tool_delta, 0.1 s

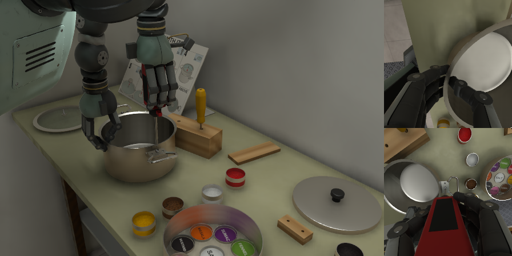R -82 335 769, 1 100 -3, 48 -3 -88, 36, tips 0 -32 144, 23 18 147, 0 22 147, -23 19 146. L -232 487 832, 0 100 2, 87 -1 49, 0, tips 0 9 144, 23 -4 146, 0 -6 146, -23 -4 146. Base. Camera 588, 0 47 88, 100 0 0

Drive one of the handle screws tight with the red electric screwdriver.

R500501503500500500485t500529490i500482493m500479493r500482494 L500499501t500477487i500511495m500515493r500512494 B500500500
